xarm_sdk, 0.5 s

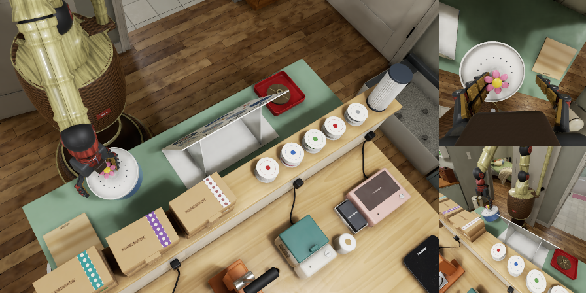R 501 -174 977, 1 -2 -100, 26 -97 2, 109. Base. Camera 1018 -250 2114, -29 35 -89, 65 75 8
arm.set_servo_cartesian([500.5, -173.8, 976.8, 178.8, -0.1, 14.9])
arm.set_gripper_position(699)
base.move(0.0, 0.0, 0.0)

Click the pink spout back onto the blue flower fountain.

arm.set_servo_cartesian([517.7, -183.4, 958.5, 179.8, -0.3, 14.9])
arm.set_gripper_position(709)
base.move(0.0, 0.1, 0.0)
